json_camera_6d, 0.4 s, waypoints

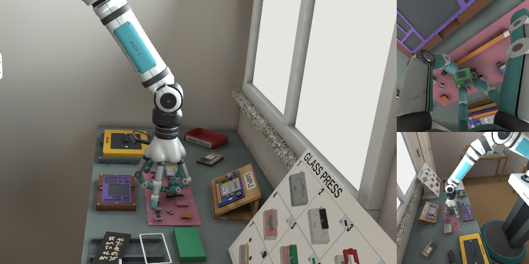R -94 150 1311, -8 94 33, 98 2 19, 40, tips 0 -27 133, 105 -34 135, 16 23 132, -17 24 133, -103 -34 137. Camera 615, 9 -94 -33
{"arm": {"position": [-0.094, 0.150, 1.311], "rotation": [-0.169, -0.336, 0.926, 0.982, 0.021, 0.187], "gripper": 0.040, "thumb": [0.000, -0.027, 0.133], "index": [0.105, -0.034, 0.135], "middle": [0.016, 0.023, 0.132], "ring": [-0.017, 0.024, 0.133], "little": [-0.103, -0.034, 0.137]}}

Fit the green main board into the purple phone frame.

{"arm": {"position": [-0.177, 0.131, 1.342], "rotation": [0.512, -0.240, 0.825, 0.854, 0.245, -0.459], "gripper": 0.036, "thumb": [0.000, -0.025, 0.132], "index": [0.107, -0.035, 0.134], "middle": [0.016, 0.022, 0.132], "ring": [-0.016, 0.021, 0.131], "little": [-0.108, -0.035, 0.133]}}
